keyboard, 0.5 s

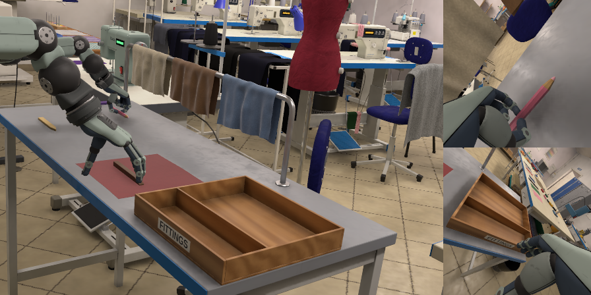R -168 380 1002, 0 100 0, 100 0 5, 81, tips 13 -10 103, 18 89 104, 3 90 105, -11 90 102. L -312 517 1947, 0 100 1, -83 0 -56, 2, tips 15 -28 90, 16 -48 92, 5 -38 54, -9 -36 48. Base. Camera 1354, 3 30 95, 100 -9 0

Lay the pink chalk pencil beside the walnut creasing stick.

L> d13 r29 s41 x2
